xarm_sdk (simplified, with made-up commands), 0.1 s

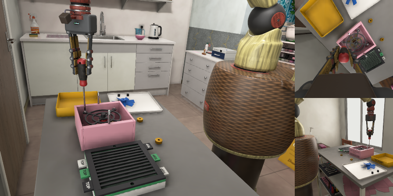R 709 126 241, 0 1 -100, -97 25 0, 29. Camera 510 848 434, -4 -93 -37, -100 2 7
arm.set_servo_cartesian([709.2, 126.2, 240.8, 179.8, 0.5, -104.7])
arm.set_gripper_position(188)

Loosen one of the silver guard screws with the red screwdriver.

arm.set_servo_cartesian([708.6, 126.5, 236.0, 179.8, 0.4, -93.2])
arm.set_gripper_position(132)
